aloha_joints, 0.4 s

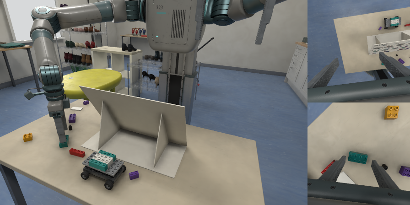R joints 81 43 -116 92 81 -58 -80, 597 -299 788, 0 0 -100, -72 -69 0, 82. L joints 114 50 -95 107 109 -99 58, 551 285 1215, 0 0 -100, 0 -100 0, 128. Torso joints 781. Base. Camera 1050 301 1249, -84 -34 -42, -39 92 3
[1.995, 0.880, -1.657, 1.875, 1.900, -1.719, 1.008, 1.00, 1.414, 0.746, -2.022, 1.606, 1.415, -1.020, -1.404, 0.64, 0.781, 0.000, 0.000, 0.000]

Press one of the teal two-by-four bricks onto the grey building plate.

[1.995, 0.880, -1.657, 1.875, 1.900, -1.719, 1.008, 1.00, 1.358, 0.714, -2.016, 1.541, 1.398, -0.986, -1.364, 0.64, 0.781, 0.000, 0.000, 0.000]
